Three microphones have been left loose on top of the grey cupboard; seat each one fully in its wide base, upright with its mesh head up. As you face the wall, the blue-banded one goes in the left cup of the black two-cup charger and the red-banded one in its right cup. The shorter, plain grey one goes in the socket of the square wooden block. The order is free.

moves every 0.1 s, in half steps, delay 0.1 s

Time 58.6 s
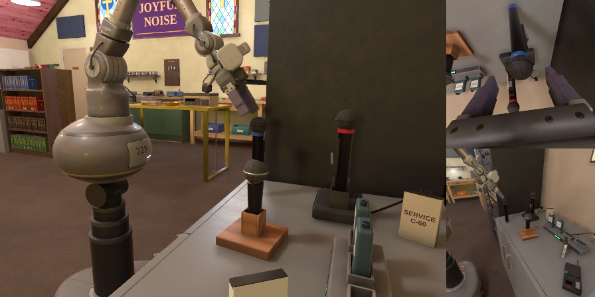C512 R521520465552582477540500592078e440408501

hold
hold
hold
hold
hold
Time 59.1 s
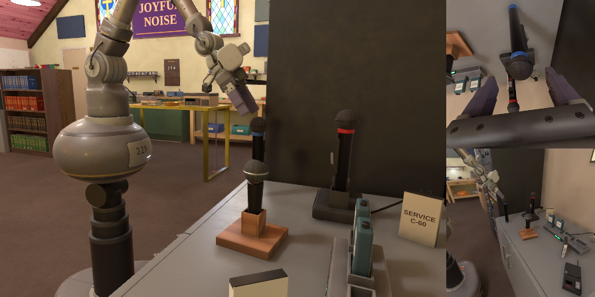C512 R521520465552582477540500592078e440408501

hold
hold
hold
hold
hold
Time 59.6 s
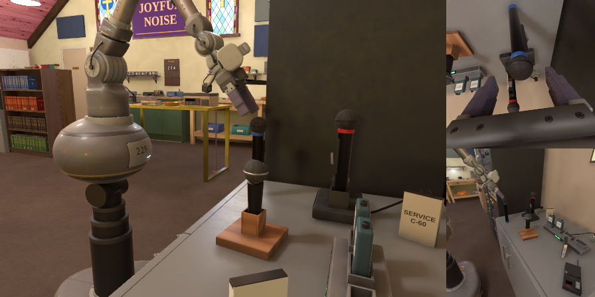C512 R521520465552582477540500592078e440408501

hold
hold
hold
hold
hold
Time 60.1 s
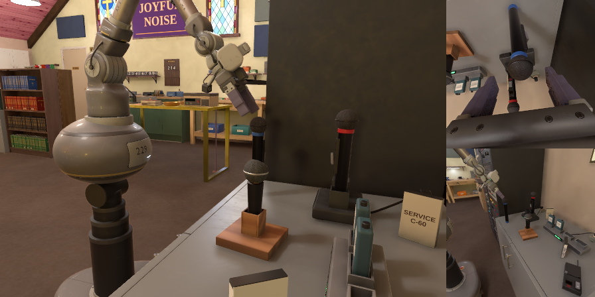C512 R521520465552582477540500592078e440408501

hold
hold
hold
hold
R511516496
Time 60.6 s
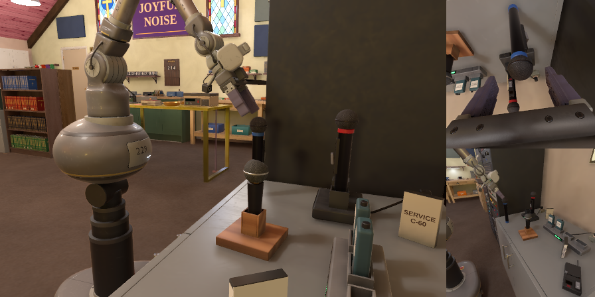C512 R521520465552582477540500592078e440408501

R520536491
R535560485
R545572480
R543568481
R534556484
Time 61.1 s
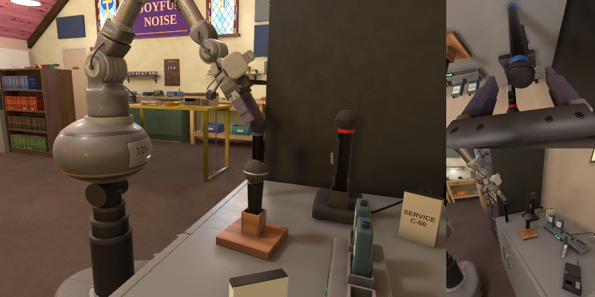C512 R525527463552582477540500592078e446412498

R520534491
hold
hold
R500502500500500500460
R500500500500500500460
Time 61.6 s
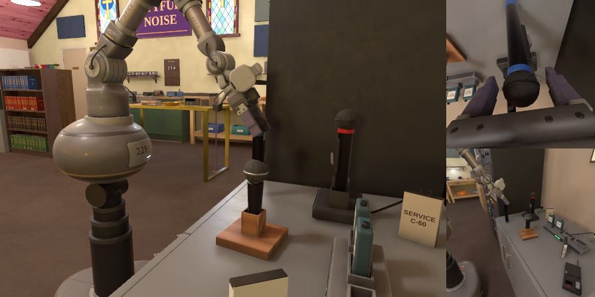C512 R530534461552582477540500592078e453418495

R500500500499500502460
hold
R500500500500500500460
R500500500500500500460
R500500500500500500490
